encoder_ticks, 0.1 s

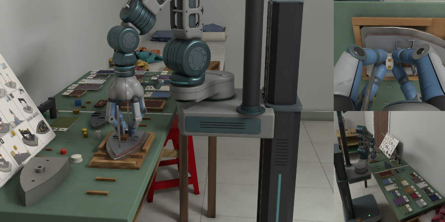R joints -62 19 -8 147 1 41 -4, 299 290 55, 1 -1 -100, 70 72 0, 20, tips 0 -19 157, 20 0 157, 0 20 157, -19 0 156. Torso joints 581. Base. Camera -12 1470 493, 15 -94 -31, -99 -15 -2
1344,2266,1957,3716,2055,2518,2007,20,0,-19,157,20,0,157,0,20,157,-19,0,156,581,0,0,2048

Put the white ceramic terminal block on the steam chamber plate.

1345,2266,1956,3718,2054,2516,2007,5,0,-14,155,12,-1,153,2,13,153,-13,-1,153,581,0,0,2048
